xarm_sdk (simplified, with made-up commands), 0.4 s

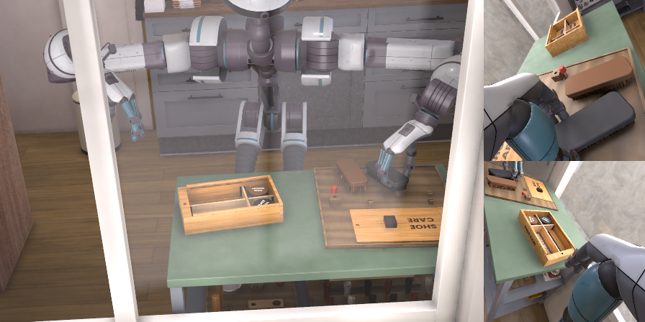R 661 -330 206, 0 0 -100, 58 82 0, 119, tips 21 -14 152, 30 130 154, 6 130 155. L 606 443 50, 1 0 -100, -60 80 0, 51, tips 21 -22 153, 30 -93 154, 5 -94 154. Camera 2318 293 1002, -87 -15 -47, -15 99 -4
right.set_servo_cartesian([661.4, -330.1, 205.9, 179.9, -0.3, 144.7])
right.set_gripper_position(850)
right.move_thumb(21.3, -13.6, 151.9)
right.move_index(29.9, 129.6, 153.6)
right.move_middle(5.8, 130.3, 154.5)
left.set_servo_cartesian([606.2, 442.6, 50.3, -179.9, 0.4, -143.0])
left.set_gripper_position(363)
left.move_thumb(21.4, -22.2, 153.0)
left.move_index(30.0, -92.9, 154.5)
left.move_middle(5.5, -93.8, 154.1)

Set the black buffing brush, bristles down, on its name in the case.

right.set_servo_cartesian([661.5, -330.1, 205.9, 179.9, -0.3, 144.7])
right.move_thumb(21.2, -13.5, 151.9)
right.move_index(30.0, 129.5, 153.6)
right.move_middle(5.7, 130.2, 154.5)
left.set_servo_cartesian([607.3, 439.4, 83.2, -179.9, 0.4, -142.3])
left.set_gripper_position(256)
left.move_thumb(23.4, -48.3, 147.9)
left.move_index(29.7, -75.7, 151.3)
left.move_middle(5.6, -84.7, 152.0)
